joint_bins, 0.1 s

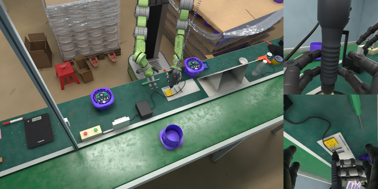R joints 25 32 23 54 164 132 -37, 639 -316 165, 24 46 -86, -89 46 -1, 126, tips 18 -74 147, 18 74 147, -18 74 147, -18 -74 147. L joints -29 30 -13 62 152 -19 -50, 681 -183 145, 79 -62 4, -62 -79 4, 48, tips 18 40 146, 18 -24 148, -18 -25 146, -18 19 146. Torso joints 681. Base. Camera 1423 -847 1400, -47 27 -84, 38 92 8

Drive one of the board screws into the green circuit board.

128 128 128 128 128 128 128 255 128 128 128 128 128 128 128 128 128 128 128 128 128 127 129 131 123 130 132 68 128 128 128 128 128 128 128 128 128 128 128 128 128 128 128 128
